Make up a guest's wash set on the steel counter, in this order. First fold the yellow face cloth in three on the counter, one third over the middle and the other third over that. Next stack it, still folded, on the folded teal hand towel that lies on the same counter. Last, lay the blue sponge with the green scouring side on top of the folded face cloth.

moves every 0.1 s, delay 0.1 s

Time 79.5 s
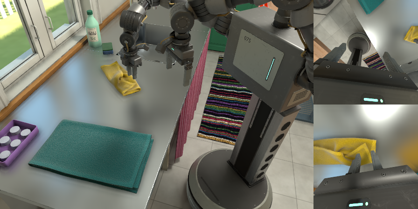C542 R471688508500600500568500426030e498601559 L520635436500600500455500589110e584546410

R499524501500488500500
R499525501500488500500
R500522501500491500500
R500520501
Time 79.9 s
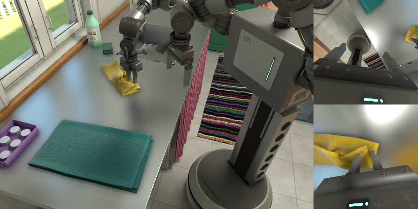C542 R471696509501600500578500437030e496604559 L520635436500600500455500589110e584546410

R500518500
R501516500
R500511500
hold
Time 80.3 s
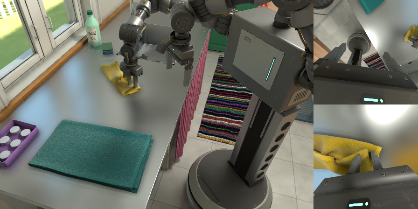C542 R471703509500600500579500439030e495609558 L520635436500600500455500589110e584546410

hold
R501500500
R501500500500499500490
R501500500500499500490
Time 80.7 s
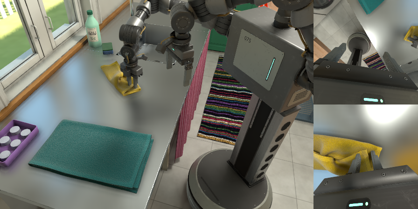C542 R471703509500600500579500439025e495609558 L520635436500600500455500589110e584546410

R500500500500500500490
R500500500500500500490
R500500500500500500490
R501500499500500500495
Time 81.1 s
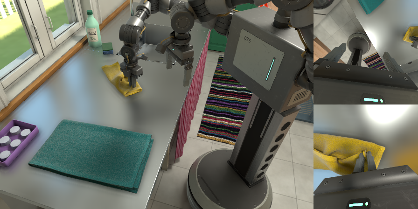C542 R471703509500600500580500439010e495609558 L520635436500600500455500589110e584546410

R500501499500500500495
hold
R500500500
hold
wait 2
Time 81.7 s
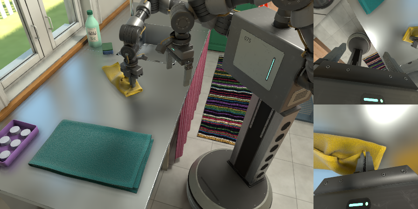C542 R471703509500600500580500439003e495609558 L520635436500600500455500589110e584546410

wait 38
R500492498500503500500e501493500
R499476494500506500500e502483498
R499463487500510500500
R500459482500514500500
R503466479500515500500
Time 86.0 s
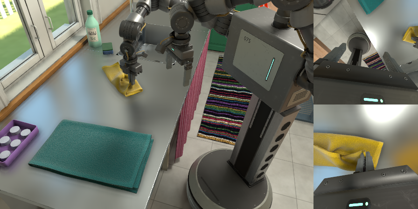C542 R470696507500600500575500434003e496604557 L520635436500600500455500589110e584547410

R504473479500514500500e500478484
R504483484500510500500e500482486
R502491492500506500500e501487491
hold
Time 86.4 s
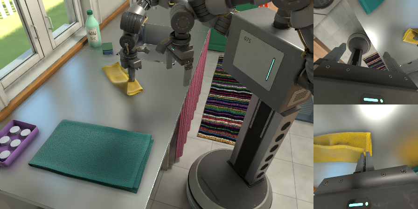C542 R472685499500600500562500421003e496596551 L520635436500600500455500589110e584547410

hold
hold
R508512502
R515523503
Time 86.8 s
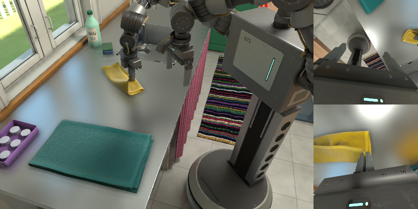C542 R472685499500600500561500421003e496596552 L520635436500600500455500589110e584547410

R518531504
R515531503
R511530503
R508526502500500500527
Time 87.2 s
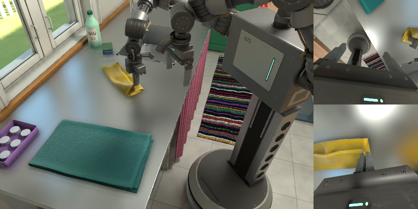C542 R477694500500600500561500421003e495602553 L520635436500600500455500589110e584547410

R504516501
R502507500
hold
hold
